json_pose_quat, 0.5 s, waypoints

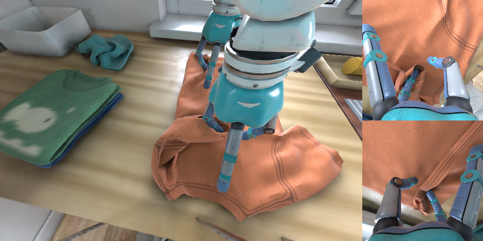R 478 -90 20, 0 0 -100, 31 95 0, 30, tips 0 -22 123, 96 0 109, 0 21 123, -95 0 109. L 263 -93 32, -3 -15 -99, -35 -93 15, 29, tips 0 22 123, 96 0 109, 0 -21 123, -96 0 109. Base. Head 0 56. Camera 148 0 240, 56 0 -83, 0 -100 0
{"right": {"position": [0.478, -0.090, 0.020], "rotation": [0.002, -0.159, -0.987, -0.001], "gripper": 0.030, "thumb": [0.000, -0.022, 0.123], "index": [0.096, 0.000, 0.109], "middle": [0.000, 0.021, 0.123], "ring": [-0.095, 0.000, 0.109]}, "left": {"position": [0.263, -0.093, 0.032], "rotation": [0.078, 0.981, -0.177, -0.001], "gripper": 0.029, "thumb": [0.000, 0.022, 0.123], "index": [0.096, 0.000, 0.109], "middle": [0.000, -0.021, 0.123], "ring": [-0.096, 0.000, 0.109]}, "base": [0.000, 0.000, 0.000], "head": [0.002, 0.979]}

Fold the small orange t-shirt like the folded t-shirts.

{"right": {"position": [0.476, -0.102, 0.075], "thumb": [0.000, -0.021, 0.123], "middle": [0.000, 0.022, 0.123], "ring": [-0.097, 0.000, 0.109]}, "left": {"position": [0.269, -0.088, 0.092], "rotation": [0.069, 0.982, -0.176, -0.002], "gripper": 0.030, "thumb": [0.000, 0.021, 0.124]}}
